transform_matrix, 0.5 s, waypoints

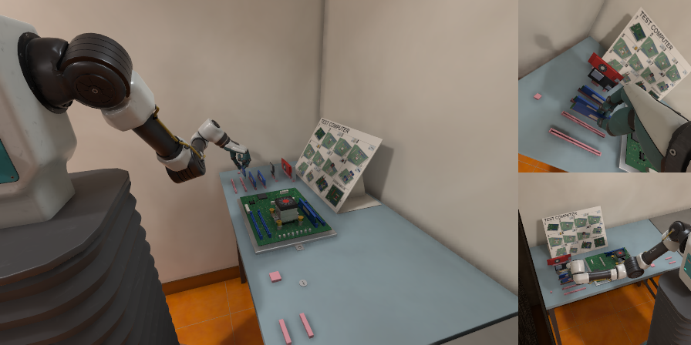R 502 -498 98, 0 -7 -100, 0 -100 7, 2, tips 15 38 124, 24 54 126, 7 55 125, -10 42 56, -22 41 51. Base. Camera -498 -341 510, 89 -21 -41, -25 -97 -6
matrix: 1.000 -0.004 0.000 0.502 -0.004 -0.998 -0.068 -0.498 0.001 0.068 -0.998 0.098; gripper: 0.002; thumb: 0.015 0.038 0.124; index: 0.024 0.054 0.126; middle: 0.007 0.055 0.125; ring: -0.010 0.042 0.056; little: -0.022 0.041 0.051
base: 0.000 0.000 0.000

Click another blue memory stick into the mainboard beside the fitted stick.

matrix: 1.000 -0.005 -0.002 0.502 -0.005 -0.998 -0.067 -0.498 -0.002 0.067 -0.998 0.129; gripper: 0.000; thumb: 0.017 0.056 0.118; index: 0.021 0.044 0.122; middle: 0.006 0.048 0.122; ring: -0.011 0.043 0.055; little: -0.021 0.041 0.051
base: 0.000 0.000 0.001
